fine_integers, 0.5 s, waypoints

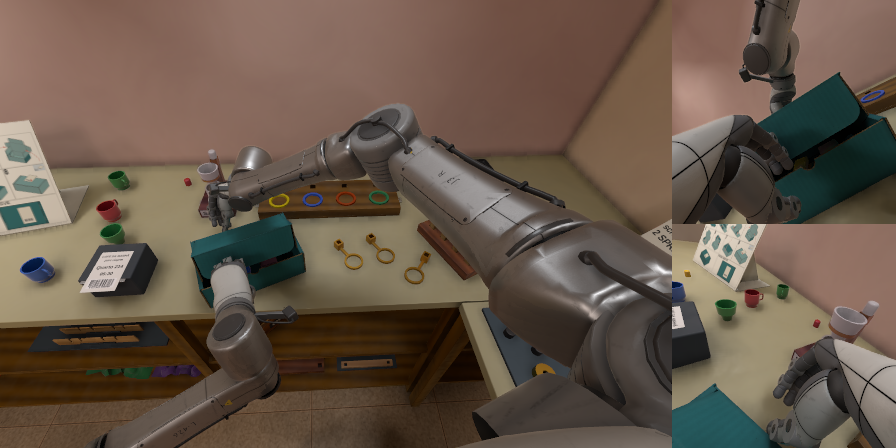R 776 46 77, -20 31 -93, 94 34 -8, 25, tips 15 27 135, 25 68 135, 7 69 135, -11 69 132. L 554 22 91, 48 -4 -88, -87 -10 -48, 35, tips 15 -28 134, 25 -76 136, 7 -81 137, -11 -78 132. Base. Head -22 46. Camera 131 -29 674, 64 -26 -72, -37 -93 0
77619,4637,7719,-16195,-22717,-1966,2475,1469,2749,13501,2504,6834,13508,681,6853,13522,-1127,6944,13162,55406,2153,9057,-20515,18724,-5636,3475,1478,-2753,13409,2490,-7636,13559,686,-8058,13720,-1129,-7793,13223,0,0,0,-3836,8019

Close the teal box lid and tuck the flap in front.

77434,4646,7356,-16192,-22714,-1979,3588,1317,1725,13586,2484,6914,13508,683,6851,13525,-1125,6911,13158,55244,2197,9495,-20707,18911,-5432,3372,1501,-2785,13421,2486,-7435,13535,681,-8019,13730,-1127,-7438,13139,-13,-2,-5,-3843,8017
